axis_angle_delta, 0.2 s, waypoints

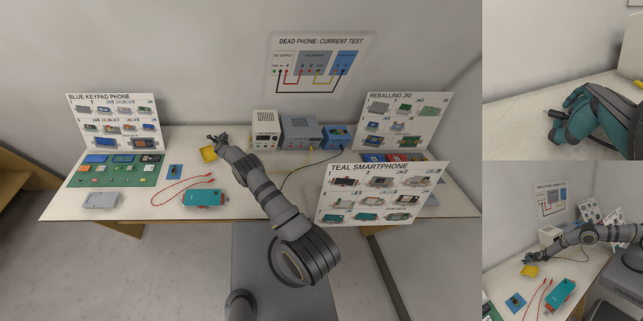R 693 296 0, 50 59 -63, 77 -64 0, 15, tips 14 20 90, 14 59 91, 5 37 63. Base. Camera 12 159 737, 57 0 -82, 0 -100 0

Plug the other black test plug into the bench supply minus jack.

position: 0.0 0.0 -0.1; gripper: 1.4; thumb: 0.0 0.2 0.0; index: 0.0 -0.2 0.0; middle: 0.0 0.0 0.0
base: 0.0 0.0 0.0
